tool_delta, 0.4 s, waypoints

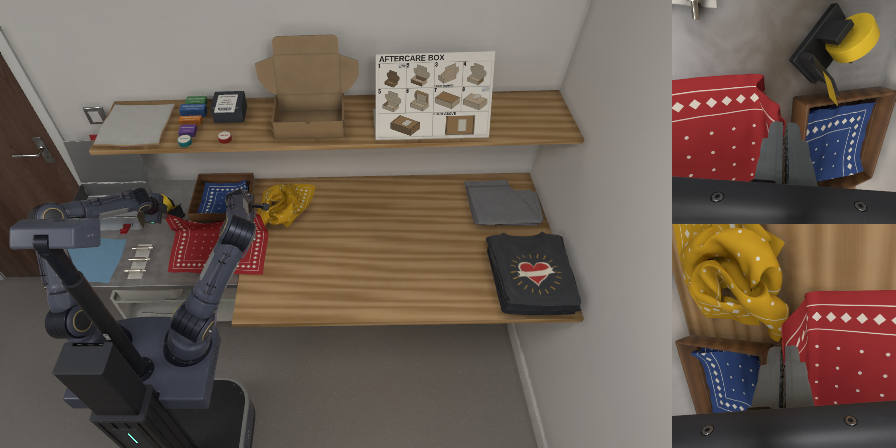R -381 1466 1344, 6 88 48, -1 48 -88, 2. L -747 1465 1354, 2 88 48, 3 -48 88, 2. Base. Camera 2449, -2 75 66, 100 3 0

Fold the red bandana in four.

R502546505502500500498 L494455507498500501498 B500500500
